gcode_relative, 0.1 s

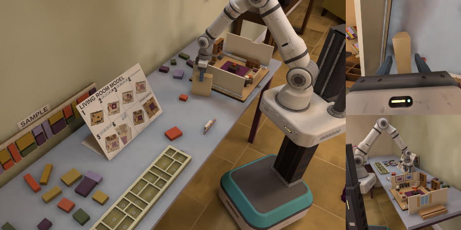R 310 -429 111, 0 0 -100, 66 75 0, 60. Base. Camera 1087 750 1102, -33 -66 -68, -90 44 1

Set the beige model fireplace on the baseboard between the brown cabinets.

G91 G1 X-0.1 Y-0.2 Z-2.7
